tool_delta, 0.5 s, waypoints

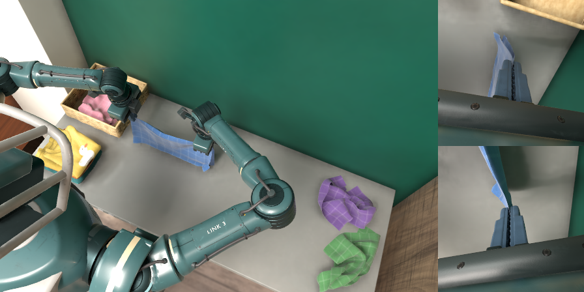R 15 971 533, 6 99 12, 37 -13 92, 2. L -232 970 635, 6 99 13, 38 -14 91, 2. Base. Camera 1911, 4 88 48, 100 -5 0

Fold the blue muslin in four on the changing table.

R503579506484500500501 L505580505484500500501 B500500500
